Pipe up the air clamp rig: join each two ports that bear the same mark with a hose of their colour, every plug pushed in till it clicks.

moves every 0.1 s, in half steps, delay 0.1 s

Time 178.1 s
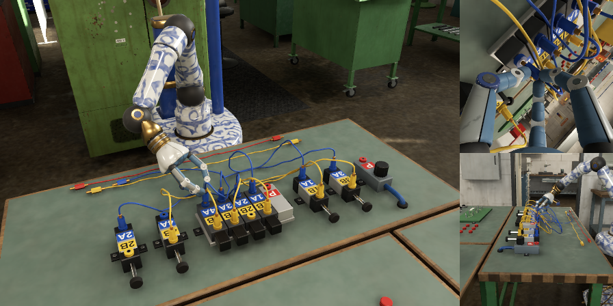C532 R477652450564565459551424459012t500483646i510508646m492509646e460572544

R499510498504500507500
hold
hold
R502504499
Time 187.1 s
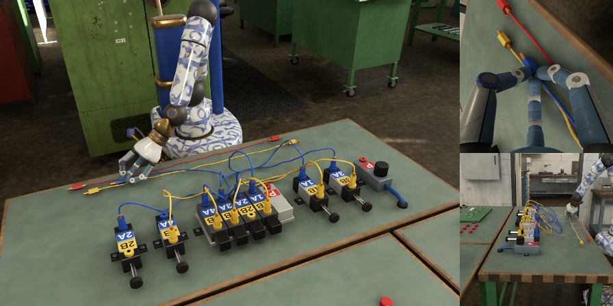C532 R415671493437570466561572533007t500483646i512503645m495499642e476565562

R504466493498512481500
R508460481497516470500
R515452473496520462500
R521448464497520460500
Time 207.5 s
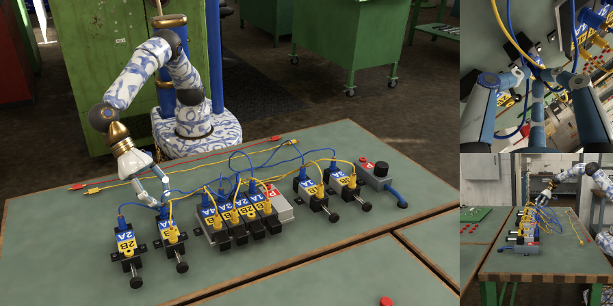C532 R450653439550578462563437455012t500483647i511510646m494507642e449580534

R502548499
hold
R510528494m505493497
R512518493
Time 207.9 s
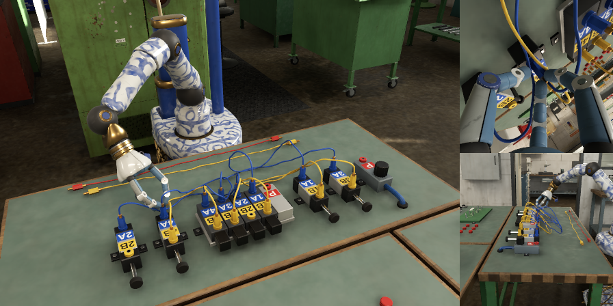C532 R449654440551577461563436456016t500483647i513514646m495511642e448581534

R514508491
R512500491
R508498492
R506498493i490496496
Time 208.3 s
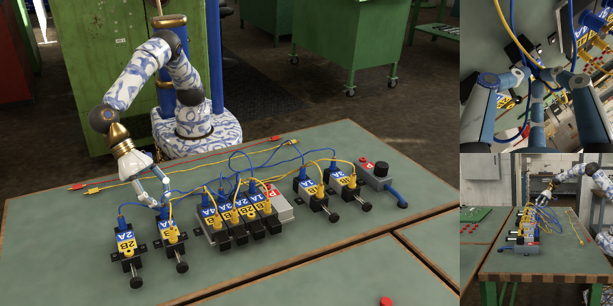C532 R451653439550578463563437455010t500483647i512507645m494504641e449581534

R503498495i490499496m505500498
Ri491499497m505500498
Ri491498497m505499498
Ri492497497
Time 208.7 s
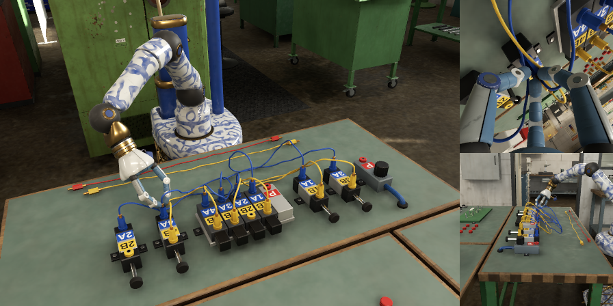C532 R451653439550579464564438454008t500483647i512504645m494501641e450581534

R500502498
R498510501
R497520503
R497528503
R498534501i492493496m506496497
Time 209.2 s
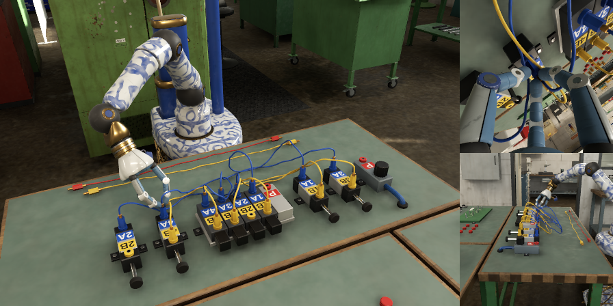C532 R451653439550578463564438455009t500483647i511507646m493504642e449580534

R498540500i492492496m506495497
R500546500m504495498
R500546498i494492497
R505542495
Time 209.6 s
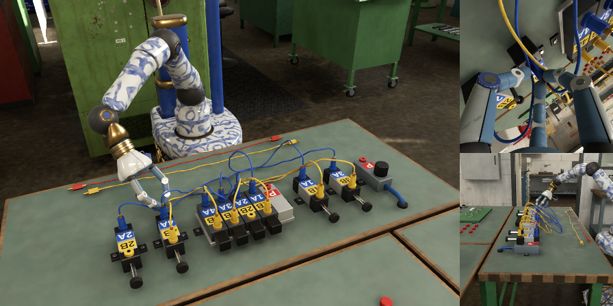C532 R449655440551577461563436456016t500483647i512514646m493511642e448580534

R510528492
R512516491
R515504489e516506491
R515496489
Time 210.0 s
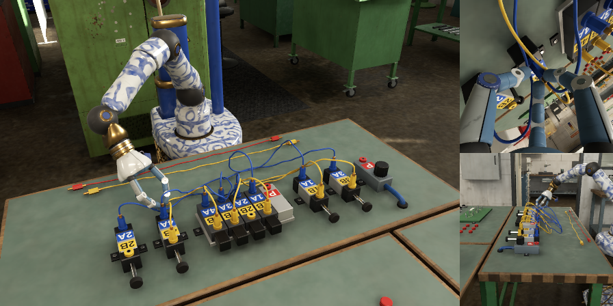C532 R450654440551577462563437455013t500483647i512511646m493507642e448580534

R510496492
R505496495i494498498m503501500
Ri494501499
R503498497m503501500
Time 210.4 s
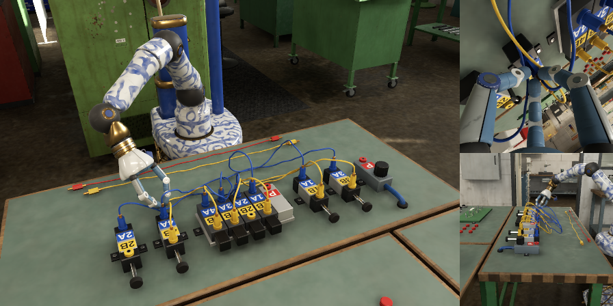C532 R451653439550578464564438454008t500483647i512504645m493501642e450581534

Ri495500499m503499499
Ri495499498m503498499
Rt500499500i504506501m489509505
Rt500498500i506508501m487512506
R500500500i506508501m486513505
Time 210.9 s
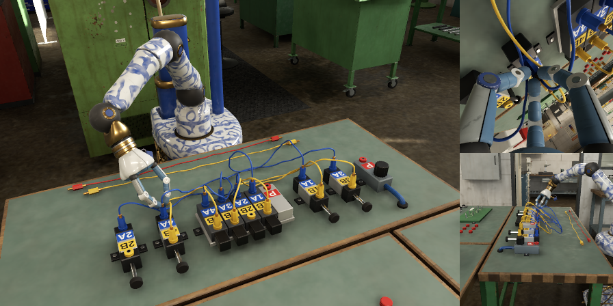C532 R451653439550579464564438454008t500483647i512503646m494500642e450581534

R497496503i504505500m496504501
R493490504i503503500m501499500
R490482508
R485474513i501501500
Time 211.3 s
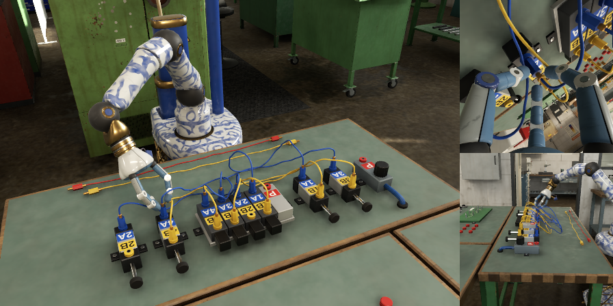C532 R451652439550579463564438454025t500481647i518512646m482511647e450580534

R481466518502502499500i499499500
R483460521506506499500i498497500
R493466523515514499500i498497500
R504476526523522497500
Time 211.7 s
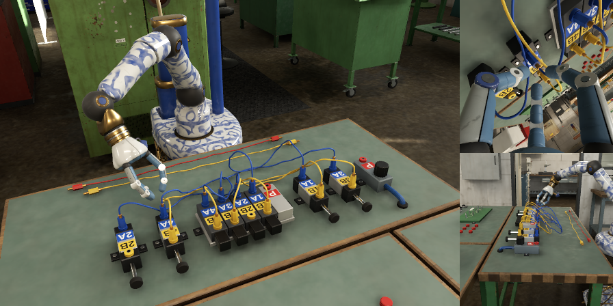C532 R447645442549579464563439452024t500481647i518511647m483510647e449577538

R517482533530528497500i499499500
R525484543534532496500
R532486555534534496500
R537492560534532496500
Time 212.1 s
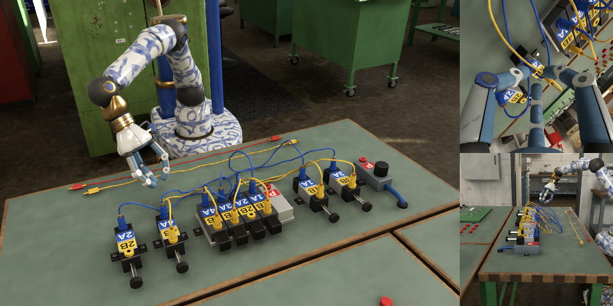C532 R450641450545585471550450429022t500481647i517510647m483510647e454574542

R546494568534532496500
R551498573536532496500
R557502581536532496500
R561504584534532496500
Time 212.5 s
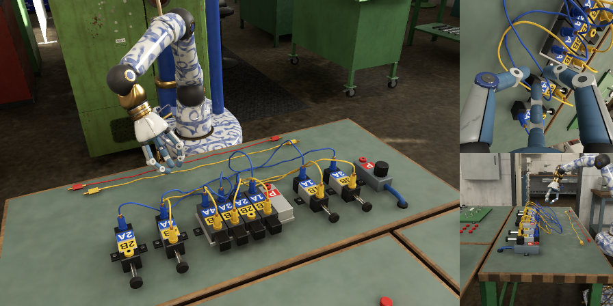C532 R459639464542589482529469409022t500481647i517509647m483510647e459568551

R564506589534532496500
R567510592536532496500
R571514592536532494500
R572514595536532494500
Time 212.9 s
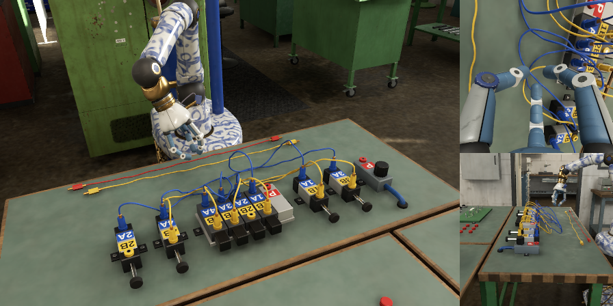C532 R472641483541591494505492400022t500481647i517509647m483510647e462562564

R572516595536532496500
R572518595536532496500
R573520593534532494500
R571522590534532494500
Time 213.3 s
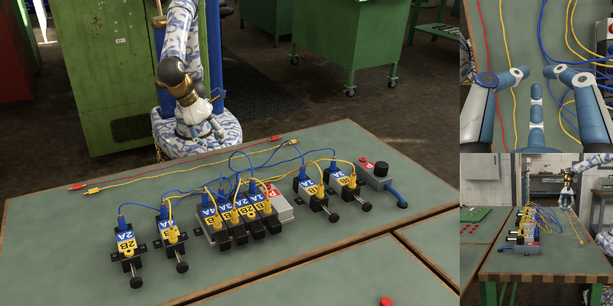C532 R487644504544589507480517403022t500481647i517509647m483510647e461559576

R568522586534532496500
R567524583536532496500
R564524578536532494500
R559524571534532494500
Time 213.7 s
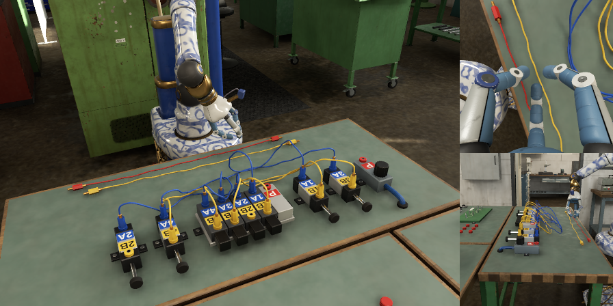C532 R502649523550585517459541418022t500481647i517509647m483510647e459558583

R554524566534532494500
R550524559534532494500
R542526549534532496500
R534524541532532495500
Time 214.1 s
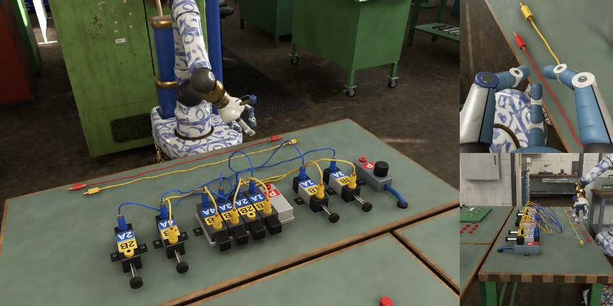C532 R514654538558578525444560443022t500481647i517509647m483510647e459557585

R524520528528528496500
R516516518521520497500
R512514511513512497500
R509512506507506497500
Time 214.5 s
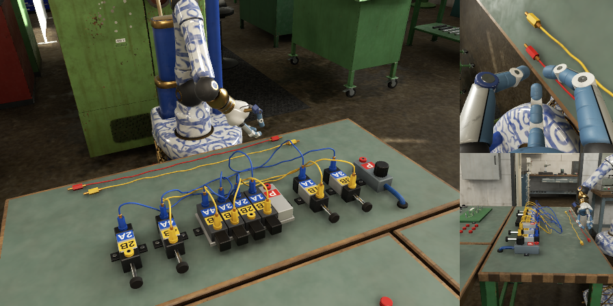C532 R519658544565571528437571468022t500481647i517509647m483510647e461558583

R503508503
hold
hold
hold
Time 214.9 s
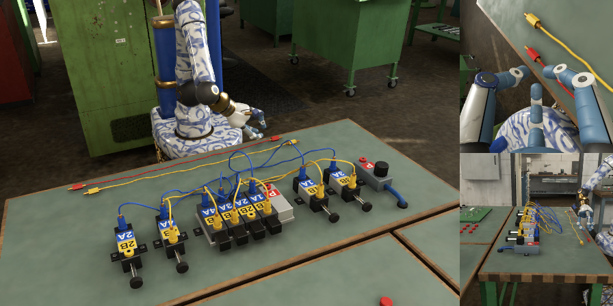C532 R521660545566569529437572472022t500481647i517509647m483510647e462558581

R521508509500502500500
R539520517
R543530518
R536536514500502498500
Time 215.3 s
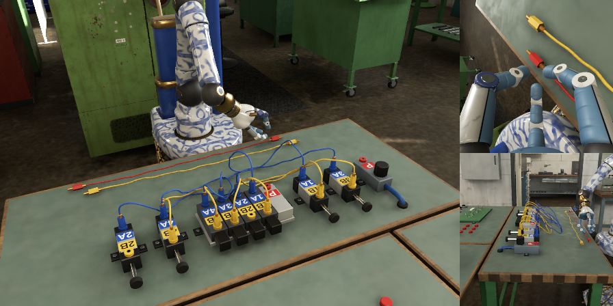C532 R526663548566569528436572473022t500481647i517509647m483510647e463558580

R524534512
R515528508
R507520504
R506514501
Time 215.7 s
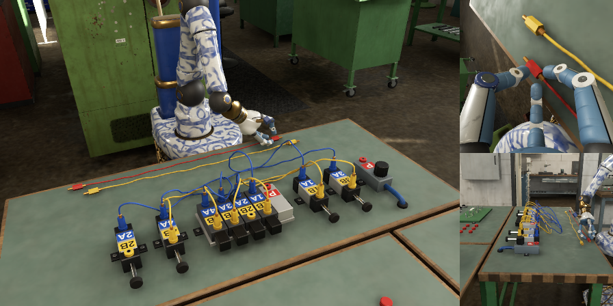C532 R530670550567569528437573473022t500481647i517509647m484509647e469559575

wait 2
Ri501504501m499505501
Rm499506501
Rt500502500i490497500m510497500
Ri485494494m516495493
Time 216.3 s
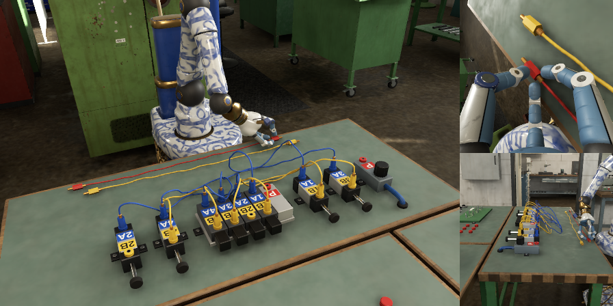C532 R531671550567569528437573473019t500481647i516507645m484506646e470560574

Ri487495495m514495494
Ri491499496m509499496
Ri492501497m508501497
hold
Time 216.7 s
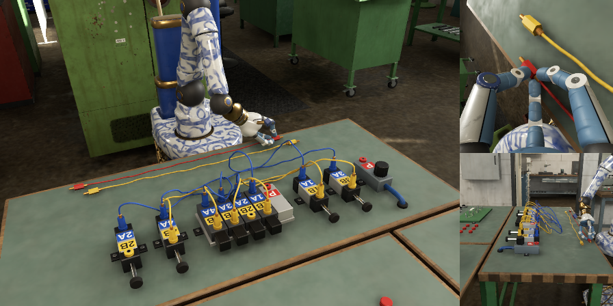C532 R531671550567569528437573473009t500483647i510503645m491503645e470560574

Rm508500497
hold
hold
hold
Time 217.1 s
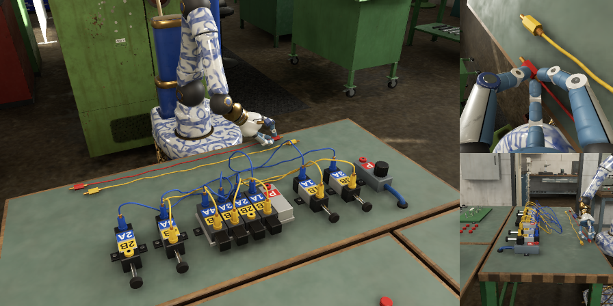C532 R531671550567569528437573473009t500483647i510504645m490504645e470560574

R500488500
R502476499498498501500
R507474496488490506500
R512480491479482510500
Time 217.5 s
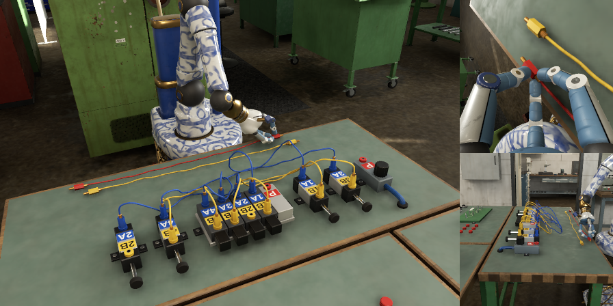C532 R531668550566570528436572471009t500483647i510504645m490504645e468559576

R523480483471478512500
R532476477466474515500
R542472471463472516500
R549470464461472516500
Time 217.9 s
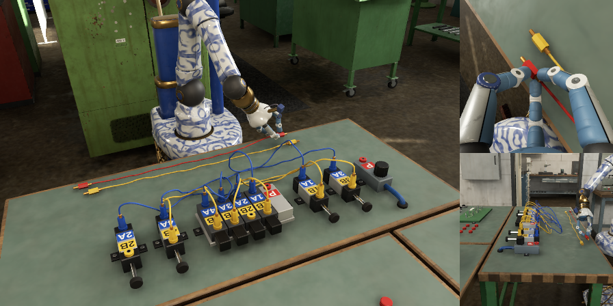C532 R536664546554581522437556446009t500483647i510504645m490504645e466558581

R557470458462474514500
R562470455464474514500
R567470452464472514500
R571470449462472514500e550510489
